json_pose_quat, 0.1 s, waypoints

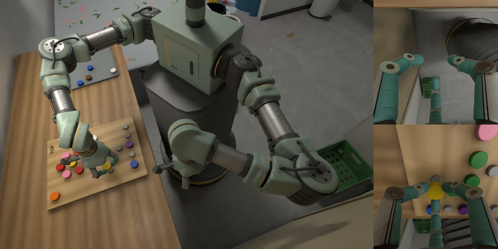R 533 -9 853, 0 0 -100, -86 -52 0, 26, tips 0 -21 146, 18 10 146, -19 10 146. L 366 258 914, 0 0 -100, 2 -100 0, 48, tips 0 32 146, 28 -16 147, -27 -16 147. Base. Camera 521 420 1574, -37 -37 -85, -66 75 -4
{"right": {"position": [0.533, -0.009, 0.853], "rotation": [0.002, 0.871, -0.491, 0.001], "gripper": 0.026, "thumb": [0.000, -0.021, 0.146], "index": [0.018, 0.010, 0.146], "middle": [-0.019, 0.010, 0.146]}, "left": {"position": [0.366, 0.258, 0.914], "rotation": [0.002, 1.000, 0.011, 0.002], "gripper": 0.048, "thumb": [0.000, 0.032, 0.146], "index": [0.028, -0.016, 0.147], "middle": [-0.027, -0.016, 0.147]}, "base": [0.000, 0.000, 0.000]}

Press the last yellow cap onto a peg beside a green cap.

{"right": {"position": [0.535, -0.012, 0.825], "rotation": [0.002, 0.869, -0.495, 0.000], "gripper": 0.012, "thumb": [0.000, -0.013, 0.143], "index": [0.007, 0.003, 0.141], "middle": [-0.008, 0.004, 0.141]}, "left": {"position": [0.366, 0.258, 0.913], "rotation": [0.001, 1.000, 0.011, 0.003], "gripper": 0.049, "thumb": [0.000, 0.033, 0.146], "index": [0.028, -0.016, 0.146], "middle": [-0.028, -0.016, 0.146]}}
